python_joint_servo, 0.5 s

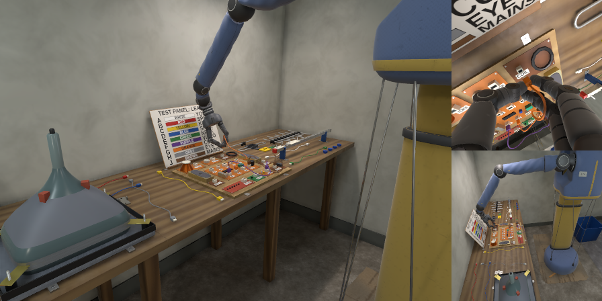R joints 24 88 -107 56 -28 52 -84, 42 -995 812, -19 40 -90, -89 33 33, 0, tips 0 -10 175, 15 15 179, -15 0 173. Torso joints 922. Base. Camera 960 194 1232, -60 -75 -29, -78 62 0
arm.servo_j([0.411, 1.528, -1.865, 0.978, -0.490, 0.914, -1.465])
arm.gripper.move(0.000)
arm.move_thumb(0.000, -0.010, 0.175)
arm.move_index(0.015, 0.015, 0.179)
arm.move_middle(-0.015, 0.000, 0.173)
torso.move(0.922)
base.move(0.000, 0.000, 0.000)

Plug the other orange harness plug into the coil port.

arm.servo_j([0.421, 1.455, -1.873, 0.898, -0.570, 0.908, -1.480])
arm.move_thumb(0.000, 0.012, 0.163)
arm.move_index(0.015, -0.011, 0.168)
arm.move_middle(-0.015, -0.010, 0.168)
base.move(0.000, 0.000, -0.001)
